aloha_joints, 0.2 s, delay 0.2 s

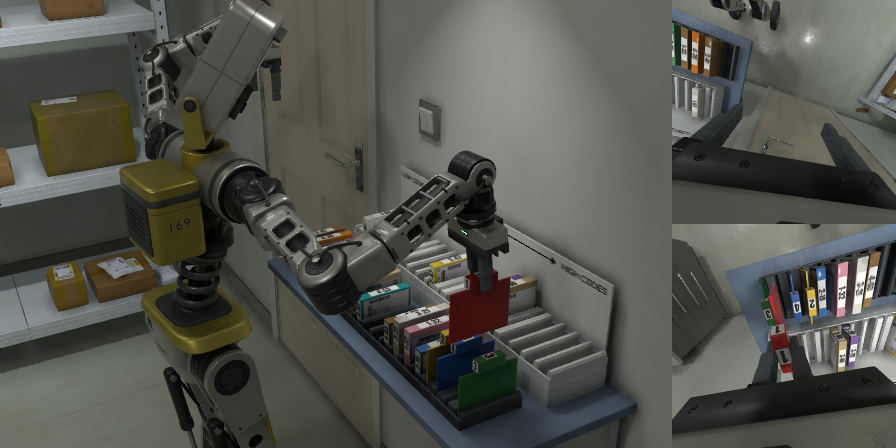R joints 109 103 -82 100 90 -109 3, 285 -559 265, 14 -2 -99, 12 99 0, 17. L joints 144 62 -113 92 116 -114 30, 380 360 396, 0 0 -100, 0 100 0, 110. Torso joints 480. Base. Camera -590 -1447 941, 50 76 -41, 83 -56 -3
[2.521, 1.078, -1.980, 1.601, 2.024, -1.997, 0.532, 1.00, 1.908, 1.806, -1.429, 1.739, 1.563, -1.905, 0.046, 0.16, 0.480, 0.000, 0.000, 0.000]

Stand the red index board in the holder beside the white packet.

[2.521, 1.078, -1.980, 1.600, 2.024, -1.997, 0.531, 1.00, 1.883, 1.734, -1.421, 1.875, 1.623, -1.887, 0.265, 0.00, 0.480, 0.000, 0.000, 0.000]
